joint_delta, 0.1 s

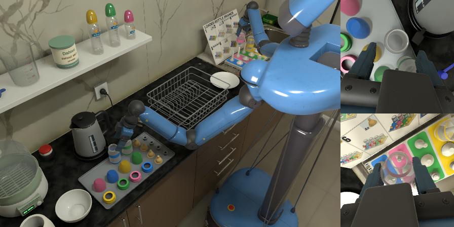R joints 37 63 61 5 -107 -15, 638 -616 203, 27 -10 -96, -34 -94 0, 55. L joints 43 36 98 -6 -106 9, 508 638 134, 28 39 -88, 82 -57 0, 74. Torso joints 590. Base. Camera -331 1143 1152, 52 -54 -66, -73 -69 -1

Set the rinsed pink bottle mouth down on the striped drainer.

R500496501500503500490 L500499496500505501500 B500500500
